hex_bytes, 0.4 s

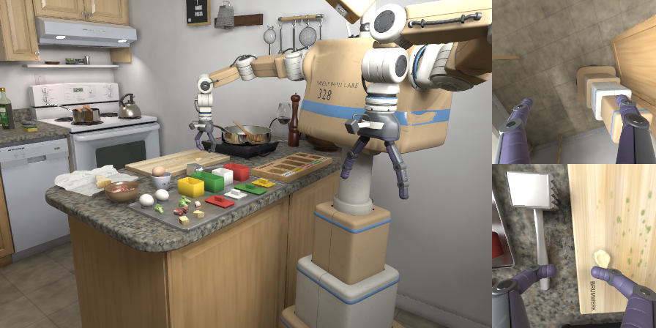R -181 389 1612, -1 100 -1, -69 0 72, 47, tips 0 -32 130, 0 31 130. L 267 236 724, 0 100 0, -54 0 84, 126, tips 0 75 146, 0 -74 147. Base. Camera 1376, 0 27 96, 100 -1 0

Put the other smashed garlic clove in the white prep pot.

7CBA2299F80877C7FFA03800800800800800800800800800800800800000800800800800800800800800800
